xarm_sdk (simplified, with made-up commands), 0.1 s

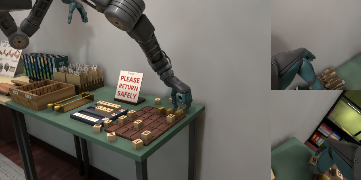R 458 -526 833, 0 0 -100, 6 -100 0, 22, tips 15 21 124, 15 73 125, 7 43 74, -10 41 66. L 457 116 1211, 0 0 -100, -100 0 0, 96, tips 15 12 123, 21 -106 124, 4 -106 125, -13 -107 122. Camera -414 -1000 1235, 73 61 -31, 63 -78 -6
right.set_servo_cartesian([457.7, -526.3, 832.9, -179.9, -0.1, 3.7])
right.set_gripper_position(192)
right.move_thumb(14.6, 21.3, 124.2)
right.move_index(14.8, 72.7, 125.5)
right.move_middle(6.7, 43.2, 74.3)
right.move_ring(-10.0, 40.6, 66.1)
left.set_servo_cartesian([457.4, 116.4, 1211.1, 180.0, 0.0, -90.0])
left.set_gripper_position(850)
left.move_thumb(15.0, 12.0, 123.1)
left.move_index(21.1, -105.6, 124.2)
left.move_middle(4.0, -106.2, 125.3)
left.move_ring(-12.6, -106.9, 121.5)

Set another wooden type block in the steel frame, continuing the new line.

right.set_servo_cartesian([457.7, -526.2, 827.9, -179.9, -0.2, 3.7])
right.set_gripper_position(140)
right.move_thumb(14.5, 25.4, 124.2)
right.move_index(14.8, 67.7, 125.5)
right.move_middle(6.7, 43.3, 74.5)
right.move_ring(-9.9, 40.5, 65.5)
left.set_servo_cartesian([457.8, 116.6, 1211.3, 180.0, 0.0, -90.0])
